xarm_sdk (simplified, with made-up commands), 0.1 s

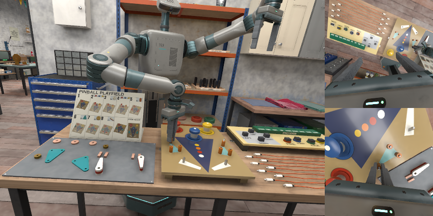R 529 -182 63, 0 -1 -100, 33 -94 1, 15. L 631 230 533, 0 0 -100, 0 -100 0, 128. Base. Camera 1130 -598 452, -82 48 -30, 48 87 7
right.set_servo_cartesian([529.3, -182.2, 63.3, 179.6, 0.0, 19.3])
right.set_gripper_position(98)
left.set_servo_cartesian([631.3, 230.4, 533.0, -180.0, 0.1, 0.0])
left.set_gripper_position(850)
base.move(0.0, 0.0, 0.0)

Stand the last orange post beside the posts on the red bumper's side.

right.set_servo_cartesian([529.1, -182.4, 60.7, 179.6, 0.0, 19.3])
right.set_gripper_position(0)
left.set_servo_cartesian([631.3, 230.4, 533.0, -180.0, 0.2, 0.0])
base.move(0.1, 0.1, 0.0)
